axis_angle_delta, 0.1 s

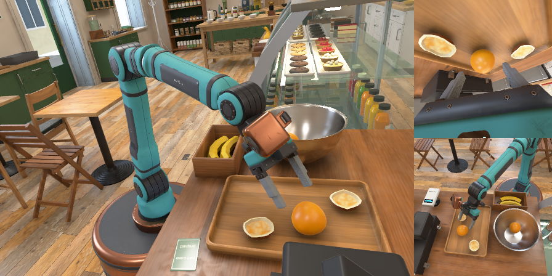R 713 -447 992, 50 -34 -80, 57 82 0, 85. Camera 716 -955 1394, -30 84 -45, 95 27 -14

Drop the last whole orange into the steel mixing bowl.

position: 2.2 -1.5 -3.5; rotation: -0.53 0.85 0.02 0.4; gripper: 8.0
